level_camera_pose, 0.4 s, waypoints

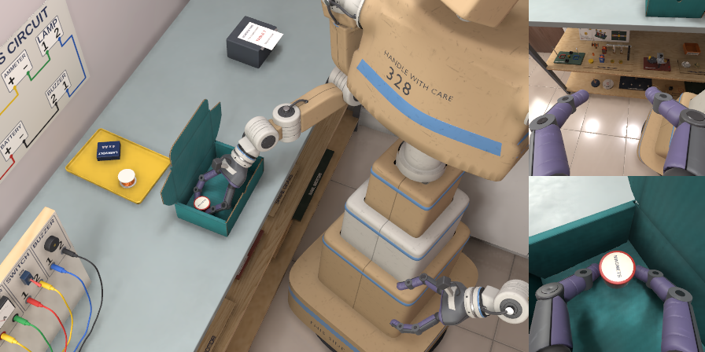R -158 1360 875, -62 64 -44, -58 0 81, 36, tips 0 -26 146, 0 26 146. L 281 1257 555, -80 56 22, 27 0 96, 70, tips 0 43 146, 0 -43 146. Base. Camera 1383, 0 82 58, 100 0 0
R461840469438564456442500581036t500500500i500500500 L570814389420556522527500596070t500500500i500500500 B500500500

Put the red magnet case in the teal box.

R461840469438564455442500581048t500494500i500506500 Lt500501500
